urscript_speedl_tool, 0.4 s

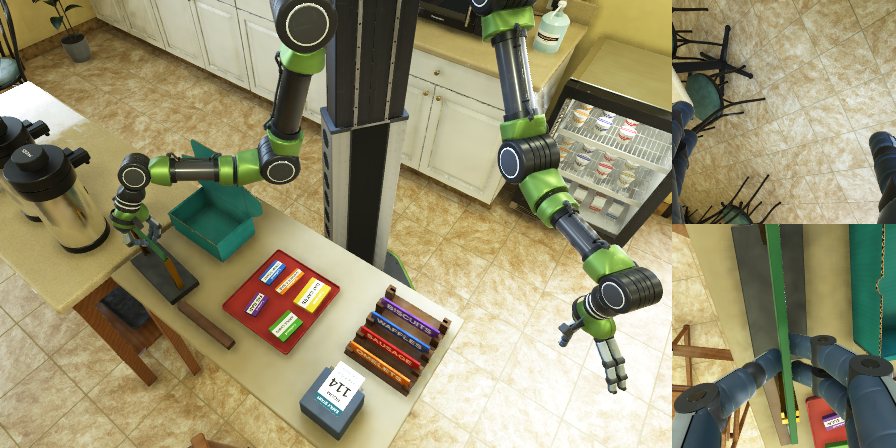R -517 967 728, 5 100 7, 67 -8 74, 0, tips 0 -8 144, 12 9 146, -12 9 146. L 550 921 367, 14 88 -46, -26 48 84, 126, tips 0 75 145, 12 -74 147, -12 -74 147. Base. Camera 1977, 0 77 63, 100 0 0

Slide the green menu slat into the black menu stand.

speedl(in_tool([0.001, -0.003, 0.046, 0.00, 0.00, 0.00]), a=5) # right
rq_move(254) # right
set_thumb([0.000, -0.003, 0.003]) # right
set_index([0.000, -0.003, 0.000]) # right
set_middle([0.000, 0.000, 0.000]) # right
speedl(in_tool([0.000, 0.000, 0.000, 0.00, 0.00, 0.00]), a=5) # left
rq_move(0) # left
set_thumb([0.000, 0.000, 0.000]) # left
set_index([0.000, 0.000, 0.000]) # left
set_middle([0.000, 0.000, 0.000]) # left
set_base([0.000, 0.000, 0.000])
